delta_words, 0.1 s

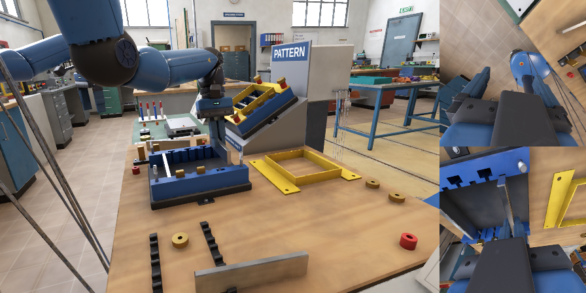R -11 213 624, 8 97 -25, 95 0 30, 10. L -464 137 855, 0 100 0, 80 0 -61, 94. Base. Camera 313, -1 34 94, 100 4 0

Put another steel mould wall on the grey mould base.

R up 1 tipaway 0 close 10 L right 0 B500500500
